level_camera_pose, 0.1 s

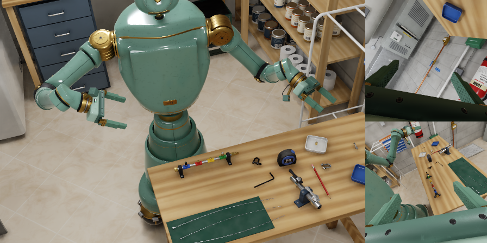R -286 1067 1166, 84 52 15, 9 13 -99, 110. L 454 1183 1279, 66 30 -69, 61 32 73, 110. Base. Camera 1456, -5 69 72, 100 7 0
R428767541584552515509513401110 L614796570566530431561532573110 B500500500

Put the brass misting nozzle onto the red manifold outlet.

R428767542 L613812574561553442540543581110
